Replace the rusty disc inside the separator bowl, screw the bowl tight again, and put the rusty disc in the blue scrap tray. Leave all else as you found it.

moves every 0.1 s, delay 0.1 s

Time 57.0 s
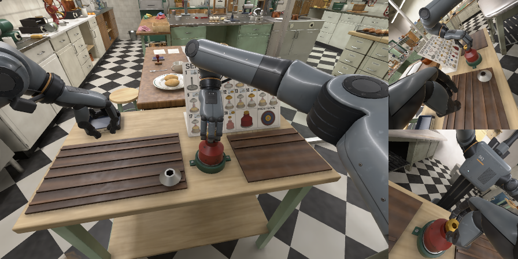C540 R516589356500600499506499400028t516526623i526570624m506572625r486565621e559535309 L440573340500600500426500433019t517471624i525435625m506436624r487460567e376553253 E503540

R500500500500469499500e480483494
R500499500500477499500
R500499500500486499500
Rt506533487i498478493m500486496
Rt505526491i499482495m500488497
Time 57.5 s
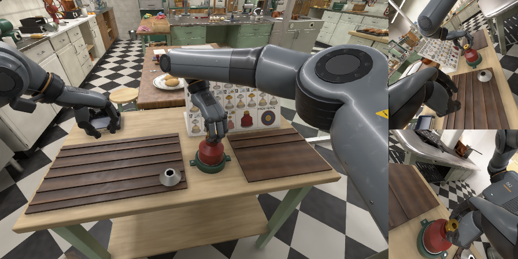C540 R515589356501600499554498416028t516526623i526570624m506572625r486565621e550526307 L440573339500600500426500433019t517471624i525435625m506436624r487460567e376553253 E503540

Rt505525491i499483495
Rm500489496
hold
Rt503518495i499488497m500492498
R500499500501501500500t501505499i500496499m500498500
R501499500501503500500t500499500i500501500m500501500r500501500
R501500500500507500500t500499500i500501500m500501500r500502500
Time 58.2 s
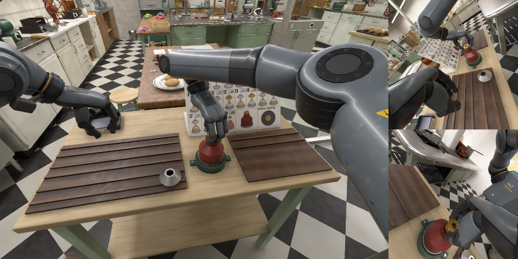C540 R516589356501600500554499416030t517525623i526571625m506573625r486565621e550526307 L440573340500600500426500433019t517471624i525435625m506436624r487460567e376554253 E503540

R501500500500512500500t500499500i500502500m500502500r500503500e500500500
R501500500500520500500t501499500i500503500m500502500r500503500
R501500500500530500500t501493500i501506500m500506500r499508500
R502500499500540500500t501491500i501507500r499509500e515499500
R502500499501548500500t500494500i500504500m500502499e529496499
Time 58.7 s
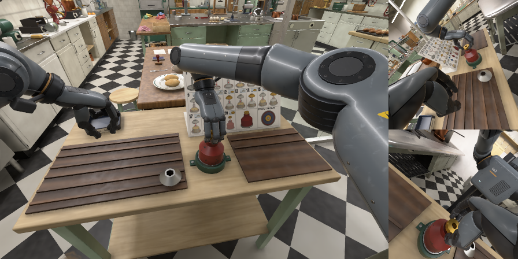C540 R516589356501600499517499401040t517520623i526576625m506578625r485572621e552527308 L440573340500600500426500433019t517471624i525435625m506436624r487460567e376554253 E503540

R502500499501551500500i500499500m500498499e547503499
R502500498500551500500i500498500e559511496
R502499498500551501500e562512490
R501499499501552501500e561509483
R500499498501551500500
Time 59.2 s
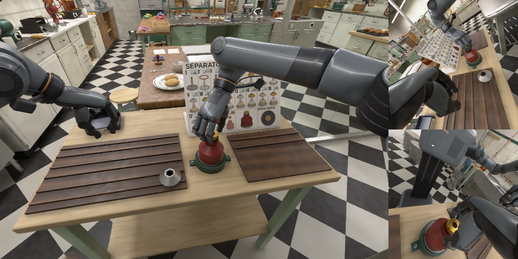C540 R516589355502600499429501430045t517516623i526577625m506577624r485577621e576530305 L440573339500600500426500433019t517471624i525435625m506436624r487460567e376554253 E503540

R499498498501550500500
R499499498502551501500e534476470
R499500498502550501500
R499499498501546501500e512466473
R498499498501543501500
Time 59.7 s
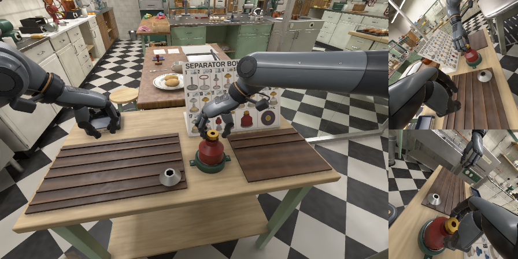C540 R516589355502600499401502517045t517516623i526577625m506577624r485577621e597521292 L440573340500600500426500433019t517471624i525435625m506436624r487460567e376554253 E503540

R498499498502537500500
R497500498502529500500e479460484
R497500499501525500500
R499500499501524500500
R500499499501524500500e470471488
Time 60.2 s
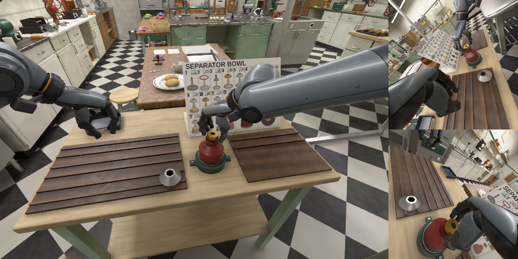C540 R515589355501600499429501571045t517516623i526577625m506577624r485577621e590501282 L440573340500600500426500433019t517471624i525435625m506436624r487460567e376554253 E503540

R500499499500525500500e490491496
R500500500500526500500e507507504
R500500501501526500500e512514508
R500500501501532500500e505513511
R499500500500542500500
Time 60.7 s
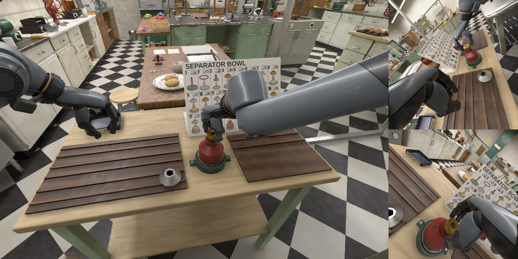C540 R515589354501600499471501596045t517516623i526577625m506577624r485577621e585497281 L440573339500600500426500433019t517471624i525435625m506436624r487460567e376554253 E503540

R497500500500549500500
R496500501501551499500e454493514
R497500501501551499500e450496513 L499500500
R499500501500551499500
R500500501500551500500e455508514
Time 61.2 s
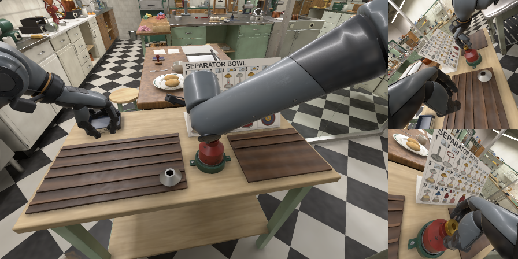C540 R515589355501600500559500581045t517516623i526577625m506577624r485577621e569496288 L440573340500600500426500433019t517471624i525435625m506436624r487460567e376553253 E503540

R500501501500551500500
R499501500500551499500e462518515
R500501500499552499500e463520513
R500501500499548500500
R499500500500542500500
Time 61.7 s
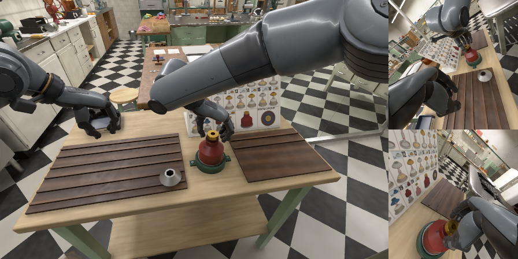C540 R515589356502600500600498497045t517516623i526577625m506577624r485577621e548504295 L440573339500600500426500433019t517471624i525435625m506436624r487460567e376554253 E503540

R500500500500533500500
R501500500500524500500
R501500500500514500500e494507502
hold
R499500500
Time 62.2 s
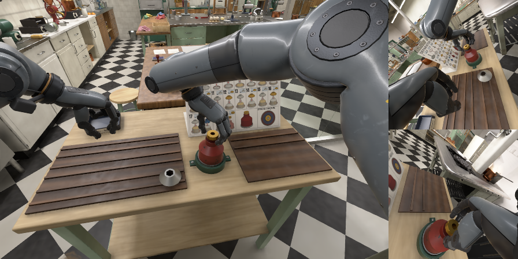C540 R515589356502600500588498452045t517516623i526577625m506577624r485577621e541512299 L440573339500600500426500433019t517471624i525435625m506436624r487460567e376554253 E503540

hold
hold
Rt500505501i499494500m500495501r500495500
R500500499500498500500t500511501i499489500m500489501r501489500
R500500499500494500500t500512500i499489500m500489500r501489500
R499499500500489501500t500505500i500497500m500500499r500496500
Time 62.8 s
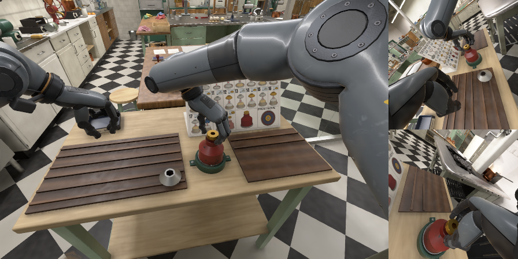C540 R515589356502600500588498453036t517520624i526572625m506573625r485573621e541512299 L440573339500600500426500433019t517471624i525435625m506436624r487460567e376554253 E503540

R498499500500480501500t500507498i500495498m500496498r500495500
R498500500500470500500t502523493i499486496m500491497
R499500499500459500500t504535486i498478492m500485495e513477487
R499499499499451500500t504538484i498476492m500485495
R499499498499448500500t505538483i498475491m500484494
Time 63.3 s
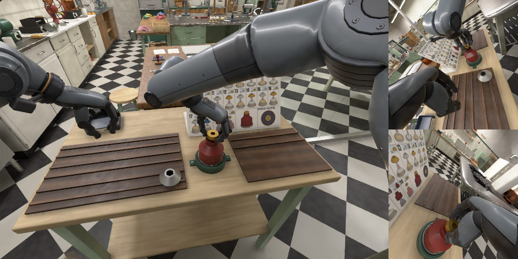C540 R515589356501600500600499499029t517525623i526569625m506572625r486564621e545505295 L440573339500600500426500433019t517471624i525435625m506436624r487460567e376554253 E503540

R500499498500447501500e535478483
R501499498500447501500
R502499498499447500500e544488484
R502499498499447501500t505536485i498476492m500484495 L501500500
R503499498499448501500t505535486i498477492m500485495e550502486
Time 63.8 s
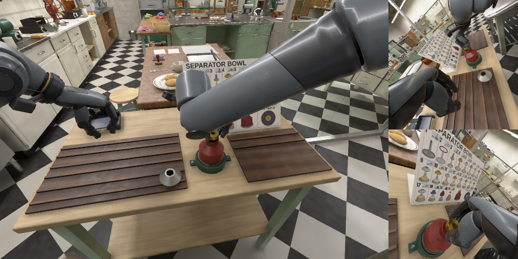C540 R515589355502600499554500584028t516526623i526569625m506572625r486563621e565495287 L440573339500600500426500433019t517471624i525435625m506436624r487460567e376554253 E503540

R503500498499447501500t505533487i498478493e554513489
R503500499499448501500t505532487i498479493
R504500499499456501500t505531488m500486495
R504500500499464501500m500486496
R503500500499468501500t504530489i498479494
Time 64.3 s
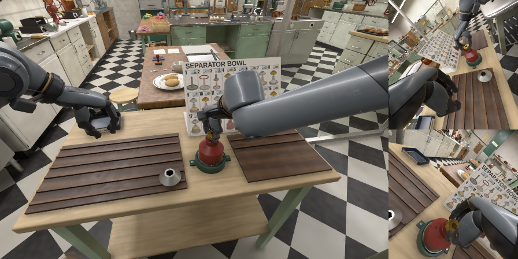C540 R515589354502600499463501593028t517526623i526570625m506572625r486563621e589500282 L440573339500600500426500433019t517471624i525435625m506436624r487460567e376554253 E503540

R503500500499469500500
R503500501499470500500e521527508
R503501501499470500500e527542513
R503501502499468500500t503529490i498481494m500487496e524549516
R503501502499462500500t503528490e515553520
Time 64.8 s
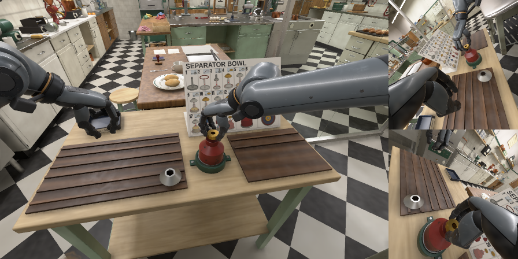C540 R516589354502600500417501556028t517526623i526570625m506572625r486563621e598511285 L440573340500600500426500433019t517471624i525435625m506436624r487460567e376554253 E503540

R504501502499456500500e504554524
R504501502499451500500
R503501503499448500500t504529489i498480493m500486495
R502501503498447500500
R502501503499447499500t504530489i498479493e454515528
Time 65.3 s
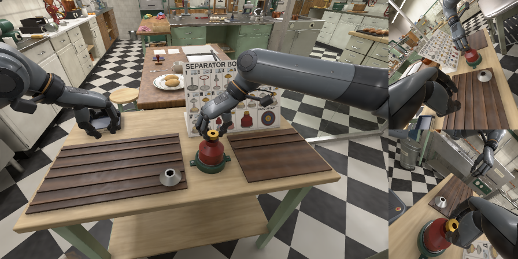C540 R516589355501600500403501475028t516526623i526570625m506572625r486563621e597536298 L440573340500600500426500433019t517471624i525435625m506436624r487460567e376554253 E503540

R502501503499453499500t505532488i498478493m500485495
R501500502499461499500t505533487i498477493m500484495e458502517
R501500502500470499500i498477492
R500499501500480499500e477496506
R500498501500490498500
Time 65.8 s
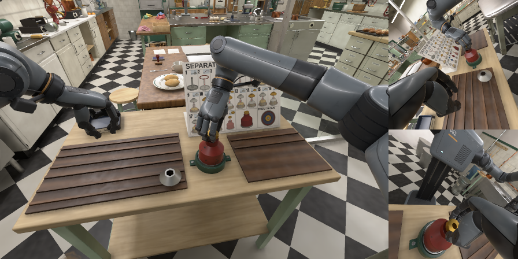C540 R516589355500600499451499413028t516526623i526570625m506572625r486563621e576540308 L440573340500600500426500433019t517471624i525435625m506436624r487460567e376553253 E503540

R500497501 L500500500
R501496501500499499500t505529490i498480494m500486495
R501495500t505528490
Rt504522493i499485495m500489496
Rt503521494i499485496
